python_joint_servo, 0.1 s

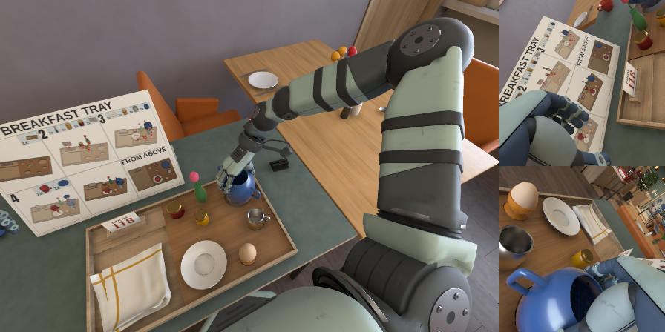R joints 133 34 24 109 7 -40 -109, 424 -148 93, 0 0 -100, -21 98 0, 81, tips 12 -9 103, 18 87 105, 3 87 105, -11 83 103. L joints 149 81 52 113 67 -20 -90, 434 334 200, 0 -1 -100, -77 64 -1, 44, tips 13 -11 104, 18 -67 106, 4 -68 106, -10 -68 102. Torso joints 678. Base. Head -26 53. Camera 121 -32 602, 54 -27 -80, -44 -90 0
right.servo_j([2.324, 0.599, 0.419, 1.908, 0.117, -0.701, -1.906])
right.gripper.move(0.081)
right.move_thumb(0.012, -0.009, 0.103)
right.move_index(0.018, 0.087, 0.105)
right.move_middle(0.003, 0.087, 0.105)
right.move_ring(-0.011, 0.083, 0.103)
left.servo_j([2.607, 1.407, 0.912, 1.974, 1.175, -0.350, -1.573])
left.gripper.move(0.044)
left.move_thumb(0.013, -0.011, 0.104)
left.move_index(0.018, -0.067, 0.106)
left.move_middle(0.004, -0.068, 0.106)
left.move_ring(-0.010, -0.068, 0.102)
torso.move(0.678)
base.move(0.000, 0.000, 0.000)
head.move(-0.457, 0.926)

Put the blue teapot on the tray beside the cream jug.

right.servo_j([2.309, 0.593, 0.427, 1.896, 0.113, -0.707, -1.898])
right.gripper.move(0.068)
right.move_thumb(0.011, 0.015, 0.106)
right.move_index(0.017, 0.073, 0.108)
right.move_middle(0.003, 0.074, 0.105)
right.move_ring(-0.009, 0.077, 0.104)
left.servo_j([2.607, 1.407, 0.912, 1.973, 1.175, -0.350, -1.574])
left.move_thumb(0.014, -0.011, 0.105)
left.move_middle(0.003, -0.068, 0.106)
left.move_ring(-0.010, -0.069, 0.102)
